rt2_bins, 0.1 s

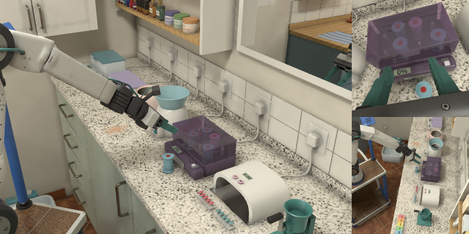R 552 496 170, 55 54 -64, 71 -71 0, 56. Camera 906 -615 803, -25 85 -46, 96 28 -1

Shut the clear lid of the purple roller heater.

0 123 123 134 128 128 128 126
